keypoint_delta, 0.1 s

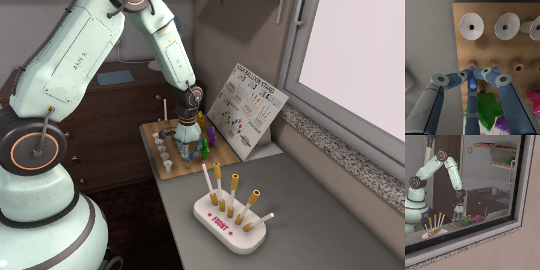R -36 589 737, 0 100 1, 16 -1 99, 5, tips 0 -10 146, 9 5 147, -10 6 146. Base. Camera 652, 2 56 83, 100 -3 0

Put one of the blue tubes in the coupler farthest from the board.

R500491500501500505499500495t500506497i491495494m509495495 B500500500
